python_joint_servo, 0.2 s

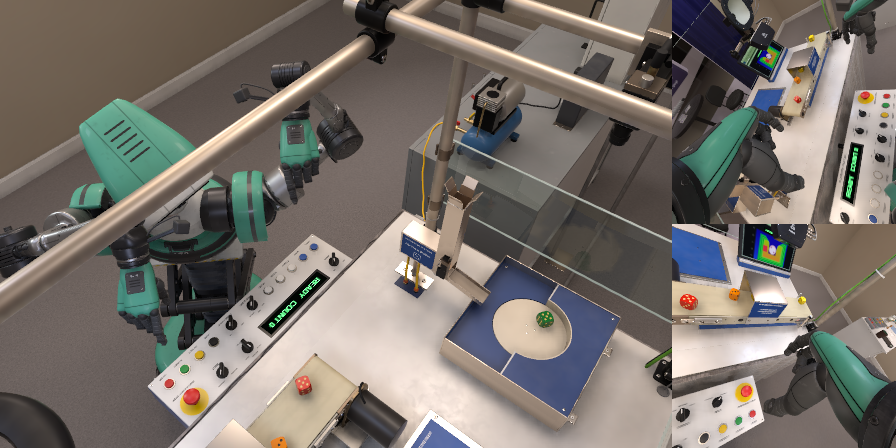R joints 142 15 -75 82 -92 100 -112, 507 48 1155, -1 8 -100, 100 3 -1, 53, tips 15 0 124, 16 92 125, 6 44 75, -10 40 66, -21 39 60. L joints 42 125 43 91 127 -112 26, 280 327 1281, 0 0 -100, -100 0 0, 53, tips 15 0 124, 16 -92 125, 6 -44 75, -10 -40 66, -21 -39 60. Torso joints 121. Camera 1077 347 2070, -65 5 -76, 10 99 -2
right.servo_j([2.485, 0.254, -1.311, 1.424, -1.600, 1.737, -1.952])
right.gripper.move(0.053)
right.move_thumb(0.015, 0.000, 0.124)
right.move_index(0.016, 0.092, 0.125)
right.move_middle(0.006, 0.044, 0.075)
right.move_ring(-0.010, 0.040, 0.066)
right.move_little(-0.021, 0.039, 0.060)
left.servo_j([0.733, 2.176, 0.745, 1.591, 2.225, -1.954, 0.451])
left.gripper.move(0.053)
left.move_thumb(0.015, 0.000, 0.124)
left.move_index(0.016, -0.092, 0.125)
left.move_middle(0.006, -0.044, 0.075)
left.move_ring(-0.010, -0.040, 0.066)
left.move_little(-0.021, -0.039, 0.060)
torso.move(0.121)

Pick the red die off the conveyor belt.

right.servo_j([2.405, 0.230, -1.295, 1.412, -1.628, 1.594, -1.919])
right.gripper.move(0.039)
right.move_thumb(0.015, 0.012, 0.124)
right.move_index(0.016, 0.086, 0.125)
right.move_middle(0.006, 0.043, 0.075)
right.move_ring(-0.010, 0.040, 0.067)
left.servo_j([0.734, 2.174, 0.744, 1.592, 2.224, -1.953, 0.451])
left.gripper.move(0.039)
left.move_thumb(0.015, -0.012, 0.124)
left.move_index(0.016, -0.086, 0.125)
left.move_middle(0.006, -0.043, 0.075)
